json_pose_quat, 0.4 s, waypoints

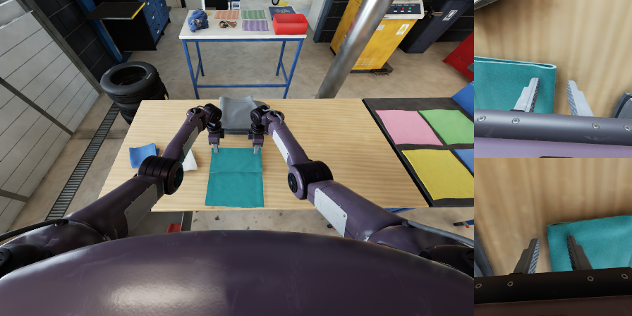R 610 -97 821, -10 0 -99, -99 2 10, 41. L 614 105 826, -11 0 -99, 99 -3 -11, 42. Base. Head 0 58. Camera 127 0 1503, 53 0 -85, 0 -100 0
{"right": {"position": [0.610, -0.097, 0.821], "rotation": [0.038, 0.697, -0.715, -0.037], "gripper": 0.041}, "left": {"position": [0.614, 0.105, 0.826], "rotation": [0.037, -0.716, -0.696, 0.038], "gripper": 0.042}, "base": [0.000, 0.000, 0.000], "head": [0.001, 1.011]}

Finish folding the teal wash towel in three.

{"right": {"position": [0.609, -0.096, 0.815], "rotation": [0.036, 0.692, -0.720, -0.036], "gripper": 0.036}, "left": {"position": [0.613, 0.106, 0.823], "gripper": 0.036}, "base": [0.001, 0.000, 0.000]}
